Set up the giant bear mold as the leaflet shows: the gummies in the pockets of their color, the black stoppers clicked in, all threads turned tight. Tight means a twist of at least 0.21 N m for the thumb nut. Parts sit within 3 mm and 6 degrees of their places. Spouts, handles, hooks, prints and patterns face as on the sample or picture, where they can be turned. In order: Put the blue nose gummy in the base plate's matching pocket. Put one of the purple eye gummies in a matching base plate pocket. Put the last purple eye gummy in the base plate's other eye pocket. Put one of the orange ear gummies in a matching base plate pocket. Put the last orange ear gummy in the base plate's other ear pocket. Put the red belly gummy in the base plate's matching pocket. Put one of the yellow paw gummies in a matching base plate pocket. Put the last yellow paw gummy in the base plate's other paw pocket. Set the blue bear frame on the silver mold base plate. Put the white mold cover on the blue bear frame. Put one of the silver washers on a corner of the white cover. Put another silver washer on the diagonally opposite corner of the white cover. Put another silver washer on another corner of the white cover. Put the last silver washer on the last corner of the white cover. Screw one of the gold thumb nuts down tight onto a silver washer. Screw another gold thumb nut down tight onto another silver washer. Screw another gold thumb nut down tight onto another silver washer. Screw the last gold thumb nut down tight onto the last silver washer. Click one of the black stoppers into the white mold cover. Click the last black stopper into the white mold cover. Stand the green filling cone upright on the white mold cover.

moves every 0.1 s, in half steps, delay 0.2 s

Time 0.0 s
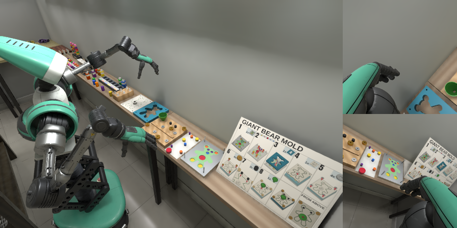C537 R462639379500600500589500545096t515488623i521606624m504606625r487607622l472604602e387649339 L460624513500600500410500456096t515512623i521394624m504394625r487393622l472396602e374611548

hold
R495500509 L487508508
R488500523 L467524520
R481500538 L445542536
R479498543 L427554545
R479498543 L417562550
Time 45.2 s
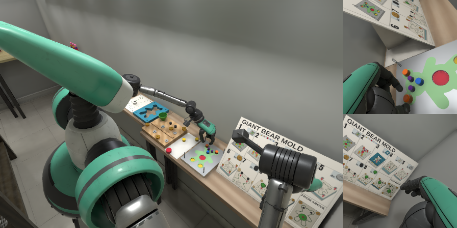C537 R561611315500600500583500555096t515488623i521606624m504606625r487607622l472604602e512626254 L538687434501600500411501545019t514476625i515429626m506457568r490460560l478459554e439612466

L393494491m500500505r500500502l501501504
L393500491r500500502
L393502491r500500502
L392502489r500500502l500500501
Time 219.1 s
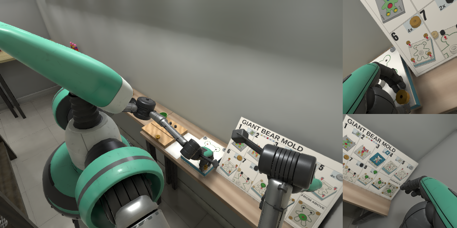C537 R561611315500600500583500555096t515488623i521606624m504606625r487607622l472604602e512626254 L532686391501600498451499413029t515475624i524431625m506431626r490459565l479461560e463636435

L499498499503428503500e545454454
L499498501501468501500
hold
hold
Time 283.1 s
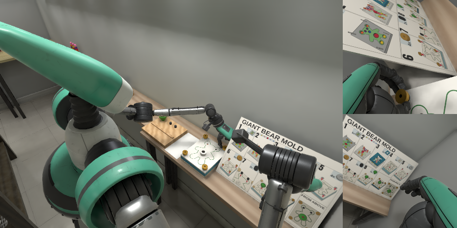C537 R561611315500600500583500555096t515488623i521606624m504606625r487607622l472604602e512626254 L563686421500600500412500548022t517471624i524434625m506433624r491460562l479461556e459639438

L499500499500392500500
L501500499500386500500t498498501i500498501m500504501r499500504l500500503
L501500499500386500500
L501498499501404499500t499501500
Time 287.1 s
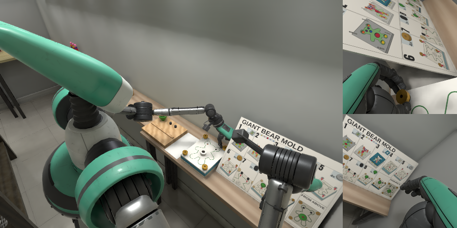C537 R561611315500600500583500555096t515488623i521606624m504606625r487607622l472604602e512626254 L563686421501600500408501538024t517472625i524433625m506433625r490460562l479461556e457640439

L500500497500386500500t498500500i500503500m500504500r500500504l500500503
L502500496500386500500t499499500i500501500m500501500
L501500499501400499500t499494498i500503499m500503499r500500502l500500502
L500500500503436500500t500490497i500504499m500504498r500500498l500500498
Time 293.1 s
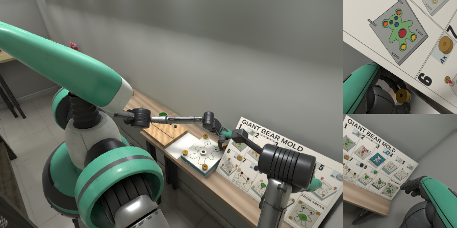C537 R561611315500600500583500555096t515488623i521606624m504606625r487607622l472604602e512626254 L563686420501600498410500457023t515472624i524433625m506433625r490460565l479461558e457646432

L500500500501510501500r500500497
L499500501500566503500t503489497r500500497l501499498
L500500503501604501500i500504499r500500497l500500498
L500500500500616500500l500500498
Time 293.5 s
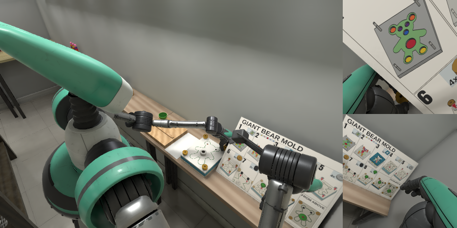C537 R561611315500600500583500555096t515488623i521606624m504606625r487607622l472604602e512626254 L563686420500600499410500457020t515470624i523434625m506434625r490459562l479460556e457646432

L500500500499612499500t500490497m500504499r500499497l500500498
L501500501499606499500r500500498
L501498499499580499500t500496499i500502500m500502500r500500499
L501498499499544499500t500501500i500499500m500499500r500501501l500500501
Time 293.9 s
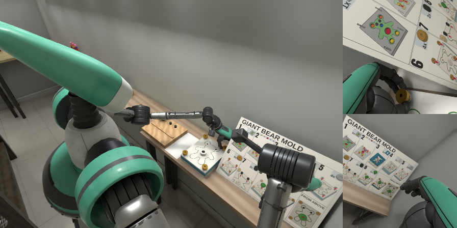C537 R561611315500600500583500555096t515488623i521606624m504606625r487607622l472604602e512626254 L563686421500600500405500532020t516469624i524434625m506434624r490459558l479460553e457641438

L501500499500492500500
L499500499500440500500t500501500i500498500m500498500
L499500499500404500500i500498500
L499500499500390500500
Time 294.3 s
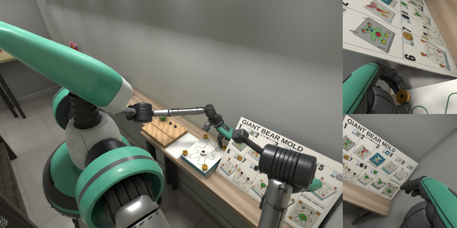C537 R561611315500600500583500555096t515488623i521606624m504606625r487607622l472604602e512626254 L563686421501600500406501534024t516472624i524433625m506433625r490460559l478460554e457641438

L500500497500388500500t499500500i500504500m500504500r500500507l501501506
L500500497500392500500t499500500i500504500
L501498499501412499500i500504500
L500500500503446500500t500497500i499499500m500500499l500500501
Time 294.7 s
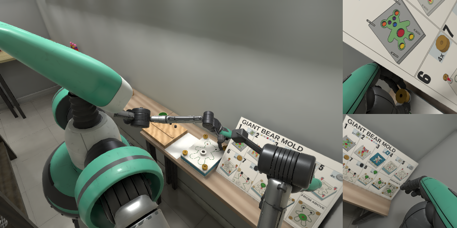C537 R561611315500600500583500555096t515488623i521606624m504606625r487607622l472604602e512626254 L563686420501600498408500461023t515472624i524434625m506434625r490460565l479461558e457646433

L499500501501496501500t501492499i499501500m500502499r500499498l500500498
L497500503501556501500t502488497i499503499m500503498r500500497e481496539
L497500503500598500500t501493498i500502499m500503499l501500497
L500500503500614500500t500493498i500503499m500503499r500500497
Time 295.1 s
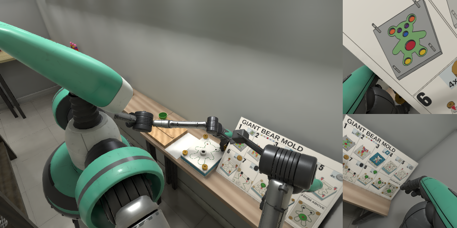C537 R561611315500600500583500555096t515488623i521606624m504606625r487607622l472604602e512626254 L563686420500600499411500454021t515471624i523434625m506434625r490459564l479461558e458646431

L500500503500614500500t499493498i499505499m500504499r500500497l501500497
L500498503499608499500t499492498
L501498501497584497500r500500497l500500498
L501498501499546499500l500500498
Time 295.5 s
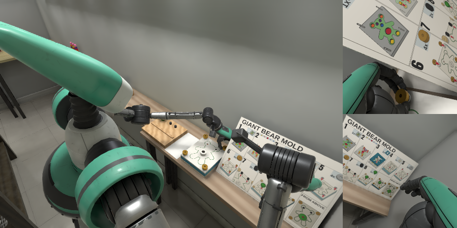C537 R561611315500600500583500555096t515488623i521606624m504606625r487607622l472604602e512626254 L563686420500600500404500529021t516470624i524434625m506434625r491460561l479461555e457641439

Lt499490498i500505499m500504499r499500497l500500498
hold
Lr500499498l500499498
Lt499492498i499504499r500499499l500499499
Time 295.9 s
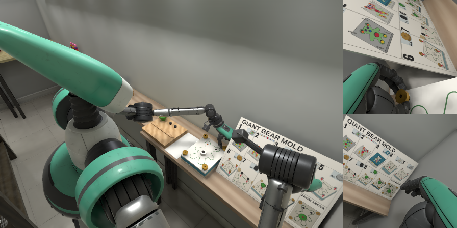C537 R561611315500600500583500555096t515488623i521606624m504606625r487607622l472604602e512626254 L563686421500600500412501548020t516470624i524435625m506435625r490460558l479460552e459639438

L500500500500504500500t499497499i499502499m500501499
Lt500501500i500499500m500499500r500501501l500501501
L500500500500470500500t500501500i500499500
L500500500500428500500t500502500i500498500m500498500e473530503
L499500499500398500500t500502500i500498500m500498500
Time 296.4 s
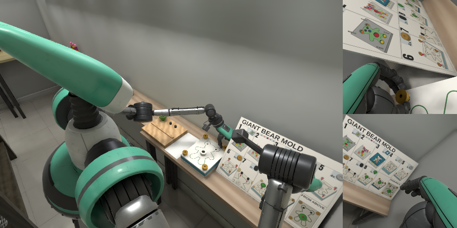C537 R561611315500600500583500555096t515488623i521606624m504606625r487607622l472604602e512626254 L563686421500600500412501548023t516471624i524434625m506434625r490460558l479460552e458640439

L499500496500388500500t499499500i500501500m500500501r500500504l501500504
L502498496501388499500t499498499i500501500m500500501r500499508l501500507
L500500497501394499500t500493498i499503499m500502499r500499506l500500505
L500498500501422499500t501489497i499505499m500505498r499499500l500499500
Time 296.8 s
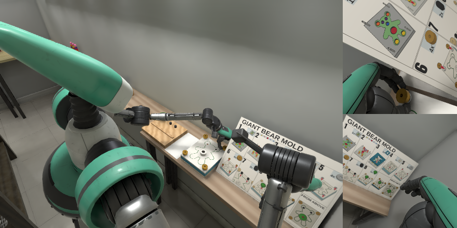C537 R561611315500600500583500555096t515488623i521606624m504606625r487607622l472604602e512626254 L563686420500600499402500481025t516473624i524433625m506432625r490461560l479461555e456646434

L500500500501458501500t501488497i499505499
L500500500501516501500t502489498r500500497
L500500500501572501500r500500497l501499498
L500500500500606500500l501499498
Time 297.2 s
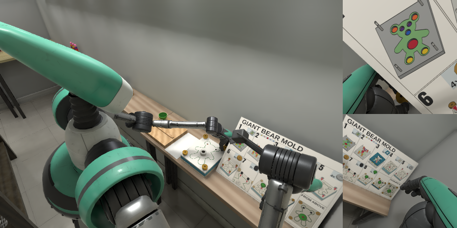C537 R561611315500600500583500555096t515488623i521606624m504606625r487607622l472604602e512626254 L563686420501600499420500440020t513470624i523435625m506435624r490460562l479460557e459646429

L500500500500616500500r500500497l500499498
L500500500500614500500i500505498r500499497l500500498
L503500500499606499500t501491498i500505499r500500498l500500498
L501498499499578499500t500496499i500502500m500501500r499500500l501500500
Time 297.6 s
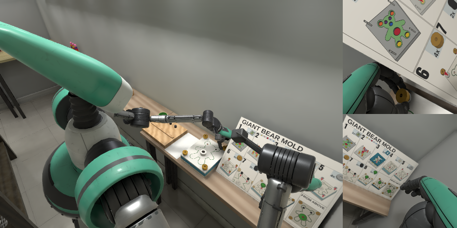C537 R561611315500600500583500555096t515488623i521606624m504606625r487607622l472604602e512626254 L562686421500600500400500507020t515469624i523434625m506435624r490459560l479459554e456643438

L500498497499542499500t499500500i499500500m500499500r500500502l500500501
L500500497500488500500t500501500i499498500m500498500
L499500499499436501500t500501500i500498500m500498500
L499502499500402500500t500501499i500497500m500498500
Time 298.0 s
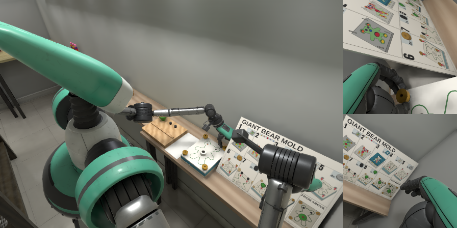C537 R561611315500600500583500555096t515488623i521606624m504606625r487607622l472604602e512626254 L563686421501600500413501550022t515471624i523434625m506435625r490459559l478459554e459640438

L497500497500388500500i500499500
L500500497500386500500t501500500i501504500m500504501r500501506l501502505
L501498499501390499500t501501500i501504500m500504500
L501498499501414499500t500502500i500504500m500504500
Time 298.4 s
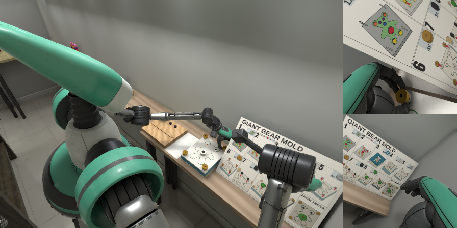C537 R561611315500600500583500555096t515488623i521606624m504606625r487607622l472604602e512626254 L563686420500600499401500486026t514473624i523431625m506432625r490459560l478459554e456646435

L499498499503448500500t500498500i499500500m500500499
L499500501501502501500t501493499i499501500m500502499r500499498l500499499
L499500501501560501500t501488498i500503499m500505498r500500497l501500497
L497500503500600500500
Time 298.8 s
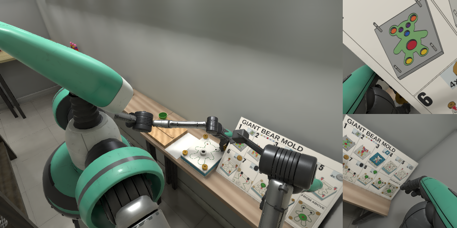C537 R561611315500600500583500555096t515488623i521606624m504606625r487607622l472604602e512626254 L563686420501600499420500440023t515473624i523435625m506434625r490460566l479461559e459646429

L497500503500616500500t499490497i500505498m500506498r500500497l501500497
L500500503499614499500t499491498r500500497
L501500504499608499500l500500498
L500498503499586499500t499496499i500502500m500503499r500500499
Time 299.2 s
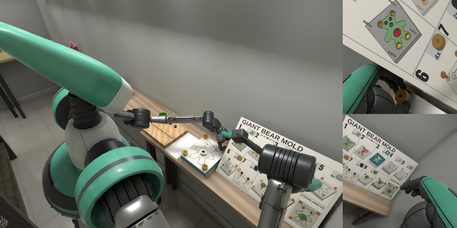C537 R561611315500600500583500555096t515488623i521606624m504606625r487607622l472604602e512626254 L563686420499600500400499503019t517469624i524435625m506434625r490460562l479461556e456644437

L501498501499552499500t500499499i500499500m500499500r500500502l500500501
L501498501499500499500t500501500i500498500m500498500r500500502
L499500501499444499500i500498500m500498500
L497500500500406500500t499501500i500497500m500497500
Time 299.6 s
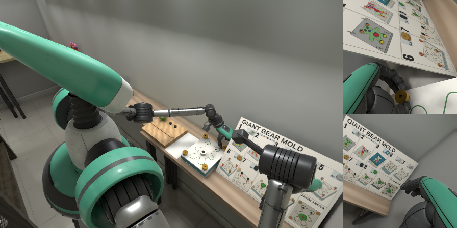C537 R561611315500600500583500555096t515488623i521606624m504606625r487607622l472604602e512626254 L563686420500600500413500550021t517471624i524435625m506434625r491460562l479461555e459640438

L499500499500392500500
L501498499500388500500t498500500m499500500r499500504l500500504
L503500497500390500500t499496499i499502500m500503499r499500503l500500503
L503498497501406499500t500491499i499504500m500505499r500499500l500500501
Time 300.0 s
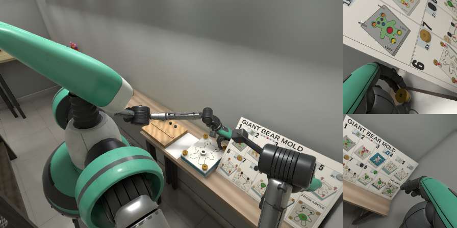C537 R561611315500600500583500555096t515488623i521606624m504606625r487607622l472604602e512626254 L562686421500600499402500480026t516472624i524432625m506431625r490460563l479461557e456646435

L500498497501442499500t501489497i499505499m500505498r500500497l501500497
L500500500501492501500m500504499r500500497
L500500500501552501500t502490497i500504499m500504499r500500497
L499500501501594501500r500500497l500500498e471490555
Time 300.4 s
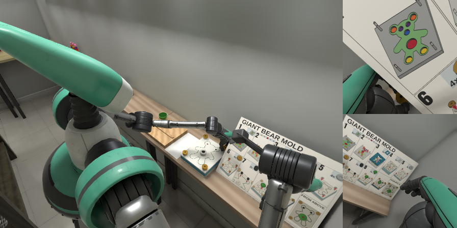C537 R561611315500600500583500555096t515488623i521606624m504606625r487607622l472604602e512626254 L563686420501600499420500440021t514470624i523434625m506434624r490460563l479461557e459647428

L499500501500614500500t501490498m500504499l500500498
L501500501499616501500r500500497l500500498
L501500501497610500500t500491498i499505499l500499498
L501498499499590499500
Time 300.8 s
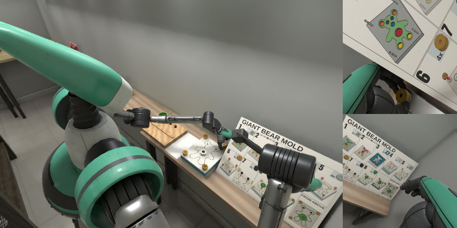C537 R561611315500600500583500555096t515488623i521606624m504606625r487607622l472604602e512626254 L563686420500600500400500499020t516469624i524434625m506434625r490460560l479461554e456643438

L501498499497552497500r500499498l500499498
hold
hold
L500500497500500500500t499490497i499503499r500499499l500499499
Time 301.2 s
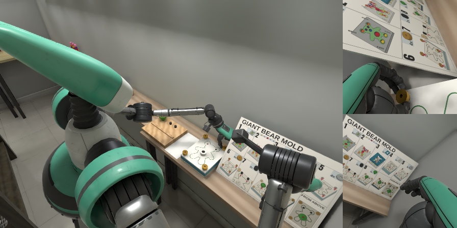C537 R561611315500600500583500555096t515488623i521606624m504606625r487607622l472604602e512626254 L563686421501600500412501548020t516470624i524435625m506435625r490460558l478460552e459639438

Lt499492498m500503499
L500500500500504500500t500497499i500501500m500501500
Lt501500500i501500500m500499500r500501501l500501501
L500500500499474501500t500501500i500499500
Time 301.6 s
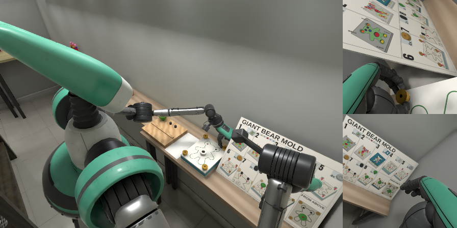C537 R561611315500600500583500555096t515488623i521606624m504606625r487607622l472604602e512626254 L563686421501600500413501549021t516470624i523434625m506434625r490459556l478459551e459639438

L499500499500432503500t500502500i500498500m500498500e476530500
L499500499501400501500m500498500
L499500499501388499500t499500500m500499500r500500502l501500502
L501498499501388499500t499497500i500504500m500504500r500500509l501501508
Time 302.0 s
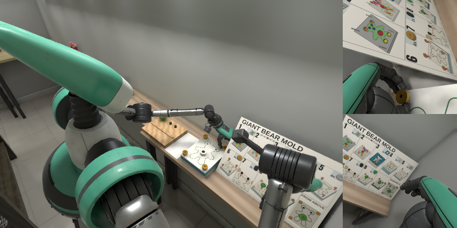C537 R561611315500600500583500555096t515488623i521606624m504606625r487607622l472604602e512626254 L563686420500600499403500523024t516472624i524433625m506433625r491460557l478460552e456644438

L501498499501392499500
L501498499501416499500
L499500501501452499500t501497499i500500499m500500499r499500501l500500501
L499500501501510501500t502492498i499501499m500502498r499500498l500500498
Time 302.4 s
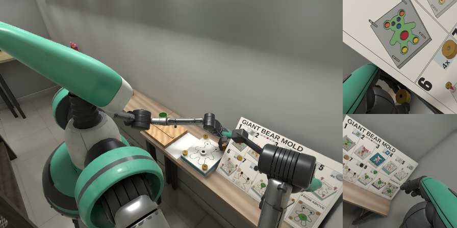C537 R561611315500600500583500555096t515488623i521606624m504606625r487607622l472604602e512626254 L563686420501600499413500450022t514472624i524435625m506434625r491460566l479461559e459647429

L497500503501566501500t503490497i499502499m500503498r500500497
L498500504501602501500t502494499m500502500r500500497l501500497
L500500503500616500500t500494499m500502500r500500497
L501498501499614499500t499493498i499505499m500503499r500500497l501499497
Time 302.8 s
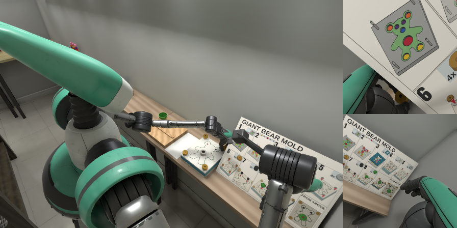C537 R561611315500600500583500555096t515488623i521606624m504606625r487607622l472604602e512626254 L562686420500600500403500475021t517470624i524433625m506434624r490460563l479461557e456647433

L501498501499610499500t499492498l500500498
L501498501499584499500t500496499i500502500m500501500r500500499l500500499
L500498500499548499500t501500500i500499500m500499500r500500502l500500502
L500498500499492499500t500501500m500498500r500500502l500500502
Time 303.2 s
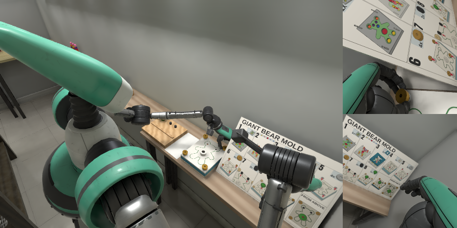C537 R561611315500600500583500555096t515488623i521606624m504606625r487607622l472604602e512626254 L563686421500600500408500540020t516470624i523434625m506435624r490460561l479460555e458640438

L500500500499440501500t499502500i500498500m500498500
L499500499499406501500m500498500
L500500497500390500500m500499500
L500500497501386499500t499500500i500504500m501504500r500500503l500501503
